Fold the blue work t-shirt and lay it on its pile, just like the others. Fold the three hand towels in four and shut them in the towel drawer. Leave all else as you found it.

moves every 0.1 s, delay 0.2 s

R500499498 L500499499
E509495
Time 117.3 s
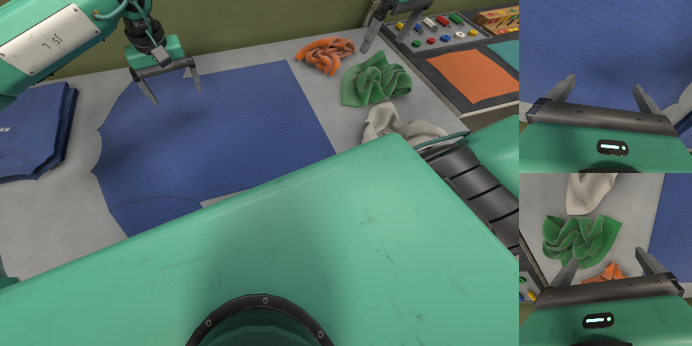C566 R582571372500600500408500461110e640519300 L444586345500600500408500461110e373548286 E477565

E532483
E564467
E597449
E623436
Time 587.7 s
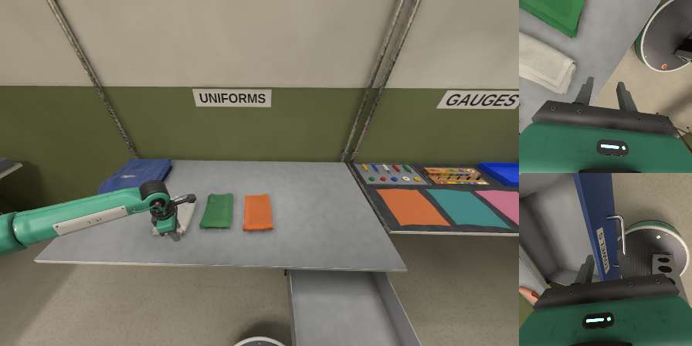C540 R588690225500592539498539408044e659585231 L424651336500600503528503404045e351579280 E500540

R501493550494499499500 L523506493503505500500
R499492546496500500500 L522506494503505500500
R497492543497500500503 L521505494503504500504
R493492542498500500500 L520505494502503500500
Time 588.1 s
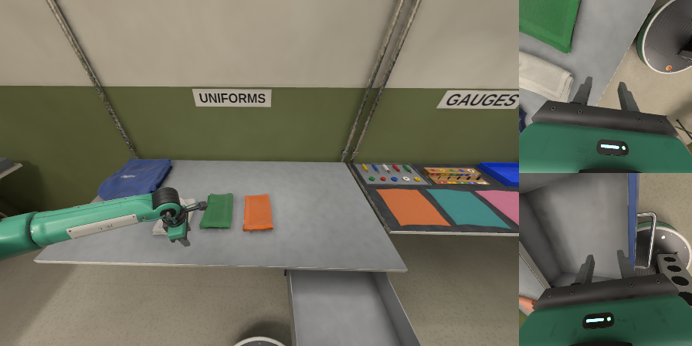C540 R589688247500595531500531405044e660577233 L434654333500600508521508403050e355582284 E500540

R488493542499500500500 L520506493502503501500
R484493541499500500500 L521507493502503501500
R481492541498500500500e494517524 L520506494502503500504
R478492540498501500500e492519529 L519506494502503500500
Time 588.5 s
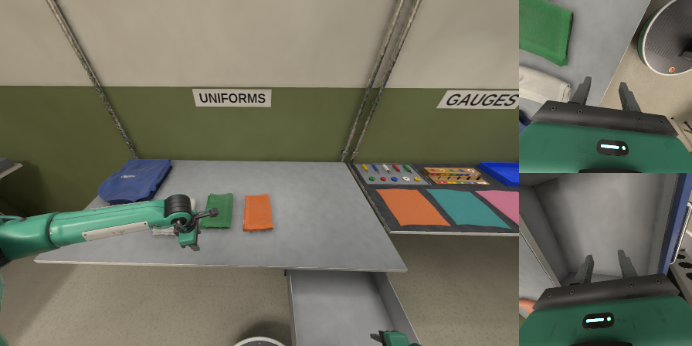C540 R585685265500596528500528404047e659580238 L443657331500599512516512402054e360586289 E500540

R477492539499501500503e491519530 L519506493503503500500
R476491537499500500500 L518505493503503500500
R475491535499500500500 L518505493502503500500
R475491532499500500500 L517505493502503500500
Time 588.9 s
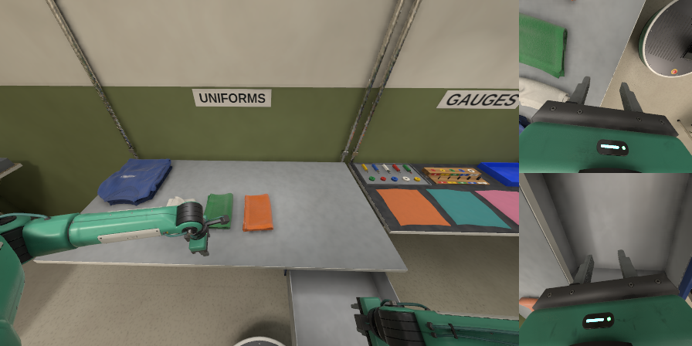C540 R576681282500597526500526403050e656588250 L452659328500599515511515402058e365589293 E500540

R475491531499500500500 L516505493502503500503
R473490530 L515504493502502500500e512504510
R470489528 L515503493502502500500
R468489527 L515503493502502500500
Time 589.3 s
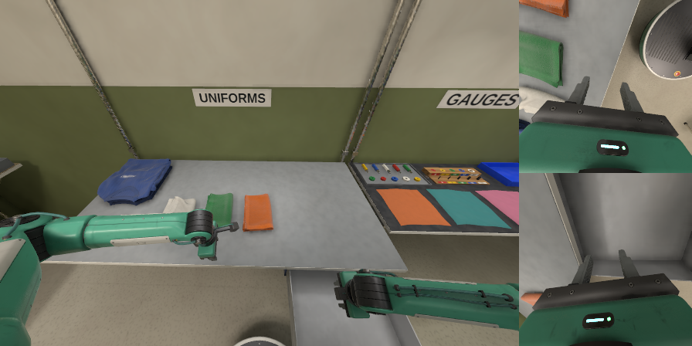C540 R565678297500597524500524403050e649595264 L459662325500598518507518402061e370592297 E500540

R467490526 L514504493502502501500
R465490524e473512536 L514504493501502501500
R463488523 L514503493501502500500
R461488522 L513503492502502500500
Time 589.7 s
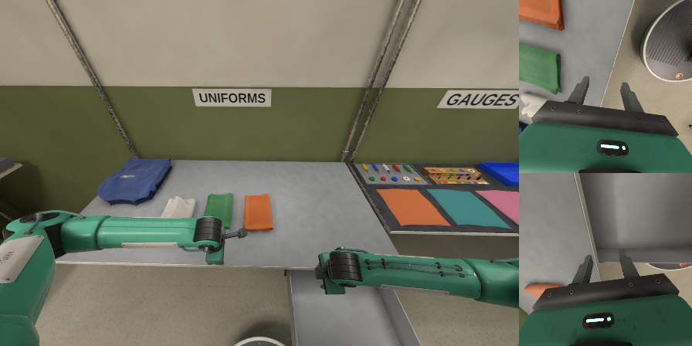C540 R552673308500597524500524403050e638601279 L466664323500598521504521402061e375596301 E500540

R459488521 L512503492502502500500
R457488520 L512502492502502500500
R460489517 L511502493502502500500
R475493509 L507501495
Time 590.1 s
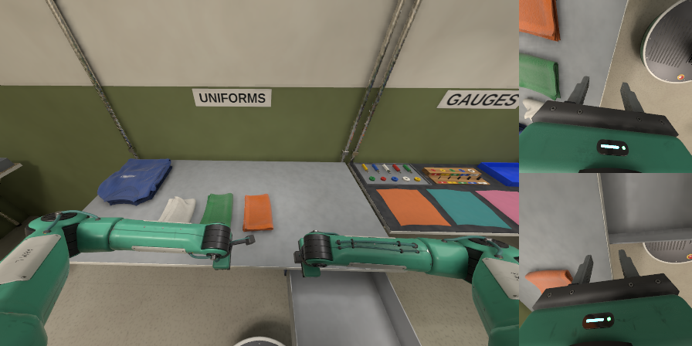C540 R535669318500597524500524403050e623606293 L471665320500597523501523403061e380599303 E500540

R491496503
hold
hold
hold
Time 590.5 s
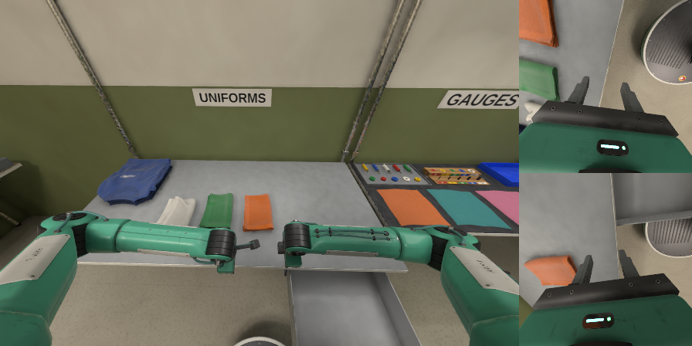C540 R526666322501597524500524403050e617608297 L474666318501597524500524403061e382600303 E500540

hold
hold
L500500500
hold
L500499499
